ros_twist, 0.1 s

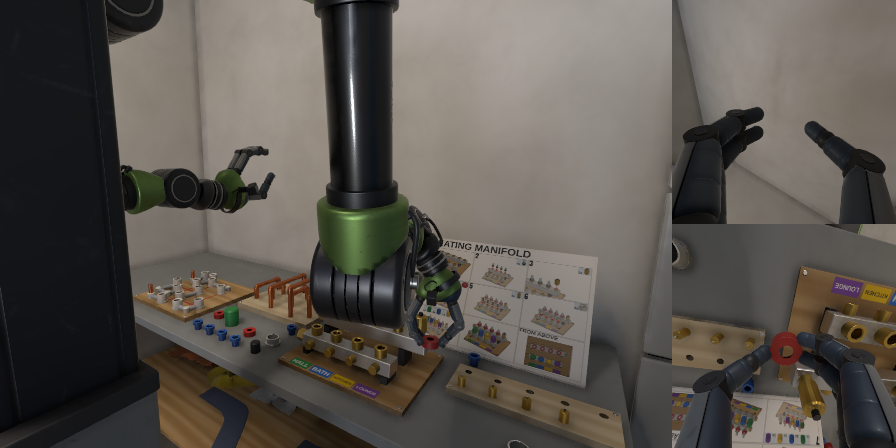R 477 -171 127, -2 5 -100, -27 96 5, 26, tips 0 -21 145, 12 22 146, -12 22 146. L 394 221 479, 88 0 47, 47 0 -88, 44, tips 0 31 145, 12 -30 147, -12 -30 147. Base. Camera -195 -395 481, 81 56 -17, 57 -82 0

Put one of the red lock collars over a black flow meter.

right_twist: {linear: {x: 0.079, y: 0.114, z: 0.105}, angular: {x: 0.00, y: -0.01, z: 0.69}}
right_gripper: {position: 0.011}
right_thumb: {thumb_x: 0.000, thumb_y: 0.000, thumb_z: 0.000}
right_index: {index_x: 0.000, index_y: 0.000, index_z: 0.000}
right_middle: {middle_x: 0.000, middle_y: 0.000, middle_z: 0.000}
left_twist: {linear: {x: 0.000, y: 0.000, z: 0.000}, angular: {x: 0.00, y: 0.00, z: 0.00}}
left_gripper: {position: 0.044}
left_thumb: {thumb_x: 0.000, thumb_y: 0.000, thumb_z: 0.000}
left_index: {index_x: 0.000, index_y: 0.000, index_z: 0.000}
left_middle: {middle_x: 0.000, middle_y: 0.000, middle_z: 0.000}
cmd_vel: {linear: {x: 0.000, y: 0.000}, angular: {z: 0.00}}
